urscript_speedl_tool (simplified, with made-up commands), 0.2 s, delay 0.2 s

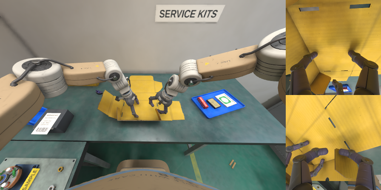R 73 492 327, -32 94 10, 72 31 -62, 25, tips 0 -21 130, 0 21 131. L -35 516 341, 31 95 -1, 2 0 100, 84, tips 0 49 145, 0 -51 145. Base. Head 0 48. Camera 1333, 0 75 67, 100 0 0

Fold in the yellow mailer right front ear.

right: speedl(in_tool([-0.107, -0.020, 0.058, -0.18, -0.12, -0.87]), a=5)
right: rq_move(206)
right: set_thumb([0.000, 0.000, 0.000])
right: set_index([0.000, 0.000, 0.000])
left: speedl(in_tool([0.002, 0.000, -0.001, 0.00, 0.00, 0.00]), a=5)
left: rq_move(91)
left: set_thumb([0.000, 0.005, -0.001])
left: set_index([0.000, -0.005, 0.000])
set_base([0.000, 0.000, 0.00])
set_head([0.00, 0.00])
